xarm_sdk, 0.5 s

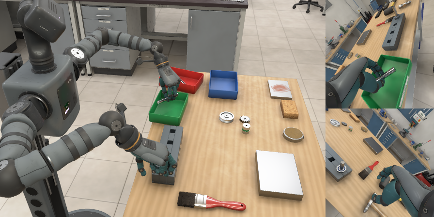R 456 -216 197, -1 1 -100, 97 24 -1, 48, tips 15 15 124, 24 78 125, 6 79 125, -10 40 66, -21 39 59. L 407 346 81, 0 -1 -100, -71 70 -1, 10, tips 16 -36 123, 23 -61 125, 6 -61 124, -10 -42 56, -22 -42 51. Camera 589 -852 881, -14 80 -58, 99 16 -1
right.set_servo_cartesian([455.5, -216.3, 197.4, -179.7, -0.4, 104.1])
right.set_gripper_position(427)
right.move_thumb(15.1, 15.2, 124.3)
right.move_index(23.8, 78.3, 125.0)
right.move_middle(6.0, 78.6, 124.9)
right.move_ring(-9.8, 40.2, 65.8)
right.move_little(-21.5, 39.2, 59.3)
left.set_servo_cartesian([407.4, 346.4, 80.9, -179.6, -0.1, -134.8])
left.set_gripper_position(92)
left.move_thumb(15.7, -35.9, 122.7)
left.move_index(23.3, -61.5, 125.0)
left.move_middle(5.9, -61.2, 124.4)
left.move_ring(-10.4, -42.2, 56.1)
left.move_little(-22.1, -41.9, 50.6)

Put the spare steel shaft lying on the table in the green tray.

right.set_servo_cartesian([455.4, -216.5, 197.5, -179.7, -0.4, 104.1])
right.set_gripper_position(431)
right.move_thumb(15.3, 15.9, 124.3)
right.move_index(23.9, 78.2, 125.0)
right.move_middle(6.0, 78.8, 124.9)
right.move_ring(-9.9, 40.3, 65.0)
right.move_little(-21.0, 39.0, 59.3)
left.set_servo_cartesian([409.4, 347.3, 53.2, -180.1, 0.0, -134.8])
left.set_gripper_position(0)
left.move_thumb(16.8, -49.2, 117.7)
left.move_index(22.4, -54.8, 122.6)
left.move_middle(5.6, -54.0, 121.4)
left.move_ring(-10.6, -42.4, 56.0)
left.move_little(-21.7, -42.0, 50.4)
